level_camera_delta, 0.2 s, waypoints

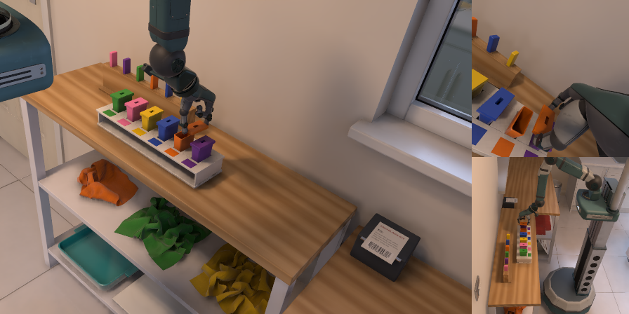R -12 600 961, 0 100 0, 74 0 67, 35, tips 15 11 124, 16 80 126, 7 44 63. Camera 737, 9 58 81, 99 -15 0

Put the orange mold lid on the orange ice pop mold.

R476516517500494501485t501511499i501489499m500500500
